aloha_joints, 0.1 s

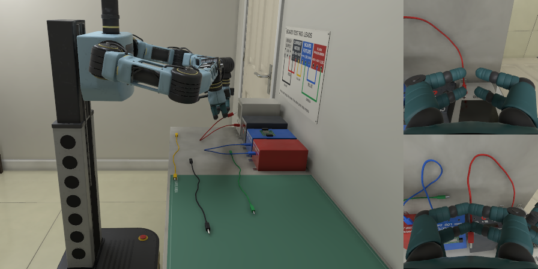R joints 78 30 -83 106 70 -85 -15, 473 -41 109, 21 10 -97, -1 100 10, 0, tips 19 -6 107, 19 3 105, -19 6 108, -19 -6 108. L joints 75 33 -79 92 78 -92 -35, 500 120 85, 1 -1 -100, 4 100 -1, 13, tips 19 14 109, 19 -14 109, -19 -14 109, -19 14 109. Torso joints 669. Base. Camera 292 -1371 509, 8 94 -33, 100 -7 3
[1.311, 0.584, -1.386, 1.608, 1.354, -1.604, -0.608, 0.11, 0.019, 0.014, 0.109, 0.019, -0.014, 0.109, -0.019, -0.014, 0.109, -0.019, 0.014, 0.109, 1.367, 0.522, -1.449, 1.848, 1.220, -1.485, -0.261, 0.00, 0.019, -0.006, 0.107, 0.019, 0.003, 0.105, -0.019, 0.006, 0.108, -0.019, -0.006, 0.108, 0.669, 0.000, 0.000, 0.000]

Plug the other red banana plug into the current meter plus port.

[1.283, 0.872, -1.369, 2.025, 1.226, -1.516, -0.458, 0.11, 0.019, 0.014, 0.109, 0.019, -0.014, 0.109, -0.019, -0.015, 0.109, -0.019, 0.015, 0.109, 1.361, 0.396, -1.461, 1.730, 1.240, -1.493, -0.253, 0.00, 0.019, 0.004, 0.098, 0.019, -0.011, 0.094, -0.019, -0.011, 0.091, -0.019, 0.011, 0.091, 0.669, 0.000, 0.000, 0.000]
